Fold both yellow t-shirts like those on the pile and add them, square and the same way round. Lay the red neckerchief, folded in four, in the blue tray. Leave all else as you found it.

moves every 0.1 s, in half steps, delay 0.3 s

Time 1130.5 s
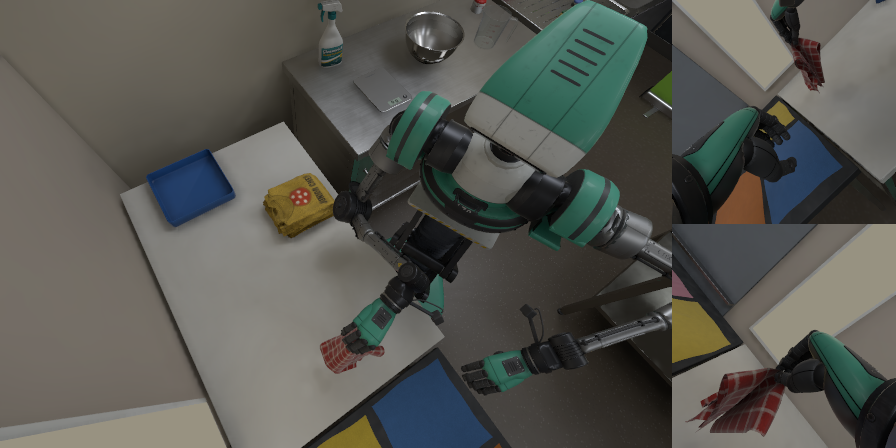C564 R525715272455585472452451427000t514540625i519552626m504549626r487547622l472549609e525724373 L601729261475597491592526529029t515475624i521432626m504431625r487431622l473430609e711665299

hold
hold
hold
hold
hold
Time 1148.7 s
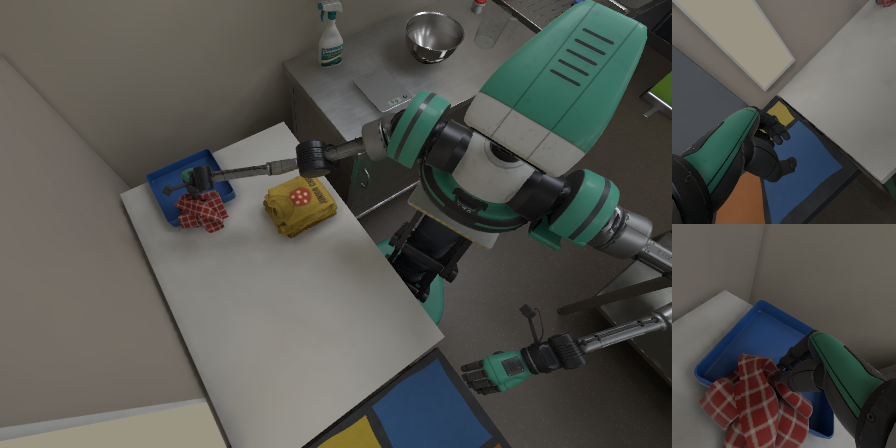C564 R390763403485598489444500583000t517541625i520554626m504548626r487547622l472549609e495701401 L601729260475597491592526529029t515475624i521432626m504431625r487431622l473430609e711665299

hold
hold
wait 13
R498500502
R496500504t500519492i500489496m501497497r500503500l499503500
R496498506t499501497i501505499m500511500r499513501l498513501
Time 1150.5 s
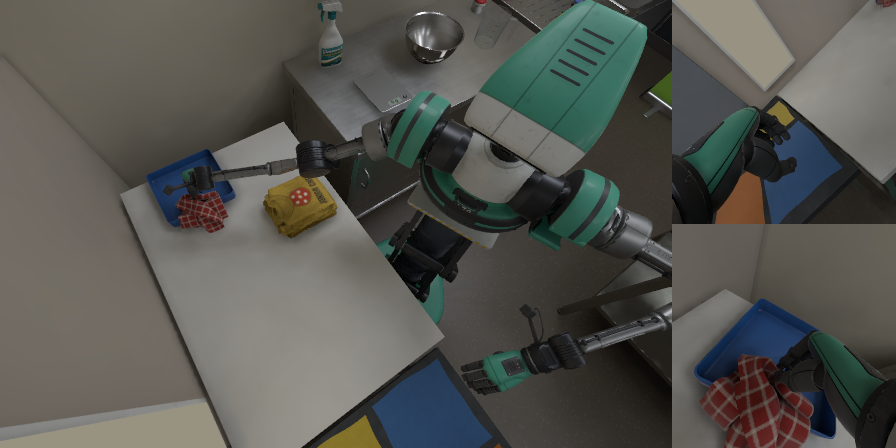C564 R390764403485598489444501583000t517541625i520554626m504548626r487547622l472549609e495701401 L601729261475597491592526529029t515475624i521432626m504431625r487431622l473430609e711665299

R496498504t498484500i501514500m500517500r499521501l499522501
R496498504t498479500i501517500m500518500r500523501l501520500
R498498504t499481501i500513499m500512499r501513499
R498496504t500492500i500506499m500509500l502505499
R498496504m500505500l501502499
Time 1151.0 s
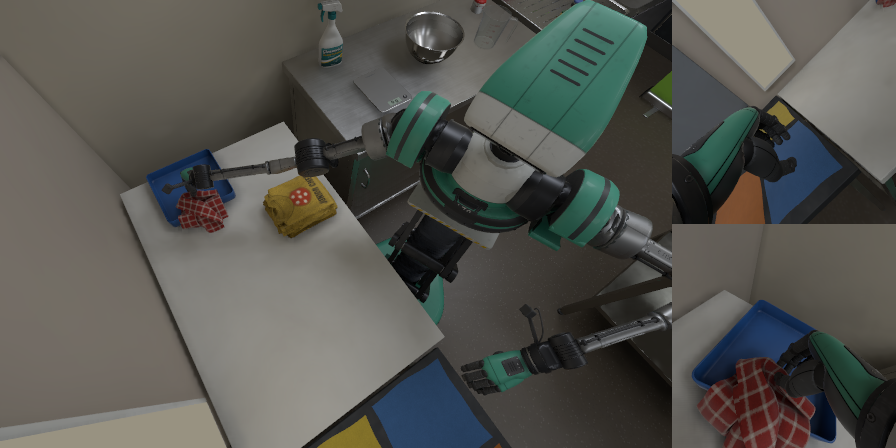C564 R389764404485598489444501583021t515529624i521567626m504564626r487568623l471570610e493699401 L601729261475597491592526529029t515475624i521432626m504431625r487431622l473430609e711665299

hold
R500496502
R500492502498502500500
R502486502498502502500
R504480504498500504500
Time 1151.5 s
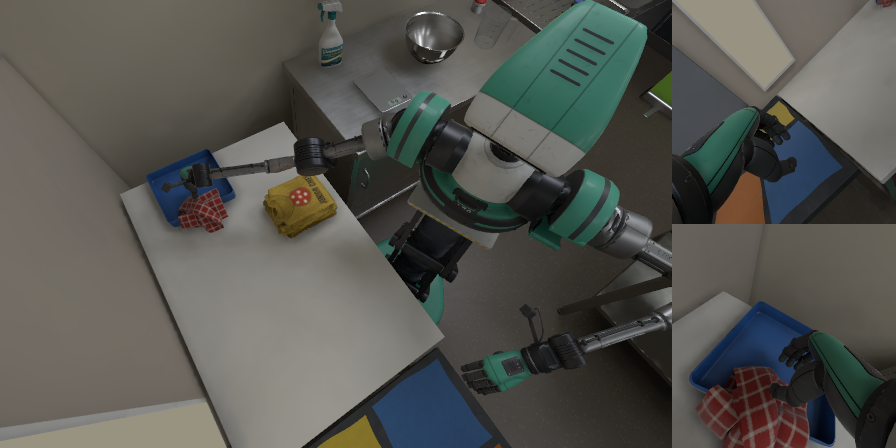C564 R388763405485598489444501583036t515521624i521573625m504572625r488573622l473574609e493698401 L601729261475597491592526529029t515475624i521432626m504431625r487431622l473430609e711665299

R508478504498498504500
R508474504496500504500
R510472506498500504500
R510474506498500504500
R512480506498500504500
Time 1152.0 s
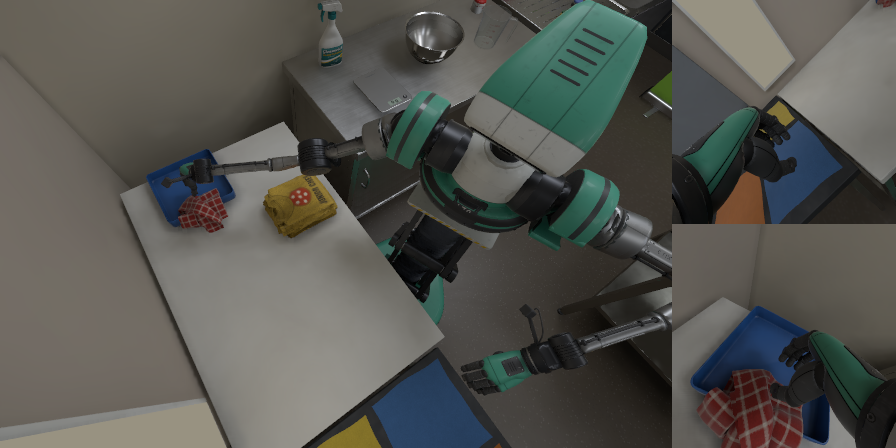C564 R389758406482597487444501583036t515521624i521573625m504572625r488573622l473575609e496704405 L601729261475597491592526529029t515475624i521432626m504431625r487431622l473430609e711665299

R512484506496500504500e515518526
R514486508496500504500
R516488507496500506500
R520490509496500506500
R522490509496498504500
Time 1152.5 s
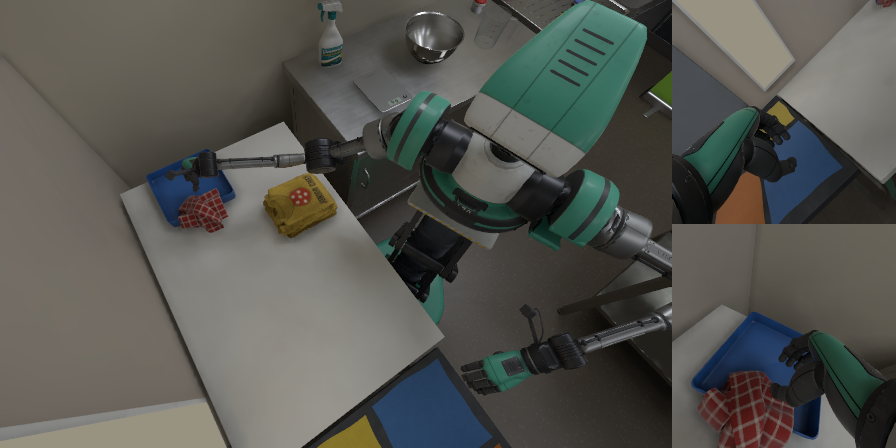C564 R392753408478596485445501583036t515521624i521573625m504572625r488573622l473575609e501709411 L601729261475597492592526529029t515475624i521432626m504431625r487431622l473430609e711665299

R524492509496498504500
R526494511496500506500
R526496511496500506500
R516496509
R506498504498500500500
